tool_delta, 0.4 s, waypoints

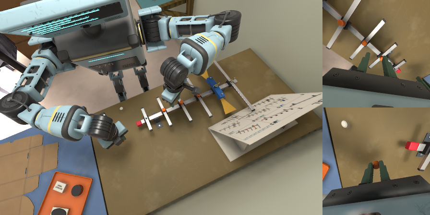R -251 668 143, 0 100 -1, 72 0 69, 18. L 8 589 299, 0 100 -1, -58 -1 -81, 36. Base. Camera 779, -8 91 41, 100 9 0

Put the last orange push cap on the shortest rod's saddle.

R502613473500500500482 L536469486500500459500 B500500500
